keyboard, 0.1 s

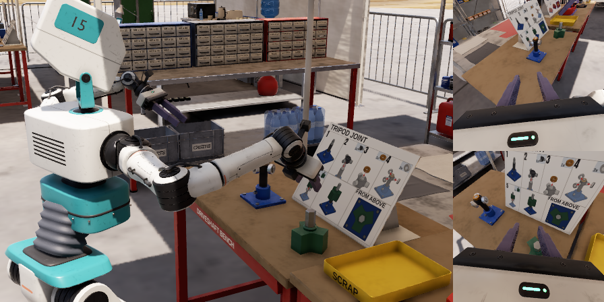R 233 553 1410, 33 67 67, 77 22 -60, 51. L -177 514 1946, 76 53 -38, -45 1 -89, 48. Base. Camera 743, 0 31 95, 100 0 0

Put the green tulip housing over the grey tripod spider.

R> a2 f15 s15 q2 l3
